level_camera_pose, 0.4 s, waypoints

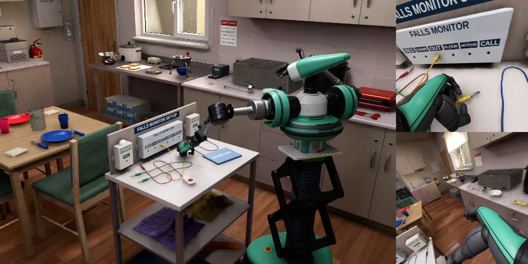R 524 540 2388, -79 61 -1, -3 -4 100, 96, tips 15 -12 123, 21 106 124, 4 106 125, -13 107 122, -28 104 102. L -65 990 2130, 8 91 41, 99 -1 -16, 13, tips 17 -28 106, 17 -67 107, 7 -44 74, -10 -40 66, -21 -39 60. Base. Camera 998, 0 37 93, 100 -1 0
R631635847421561499497496600096t500500500i500500500m500500500r500500500l500500500 L484747783508591541599499484013t500500500i500500500m500500500r500500500l500500500 B500500500

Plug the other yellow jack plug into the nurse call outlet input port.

L484752783508591542599499483013t499501500
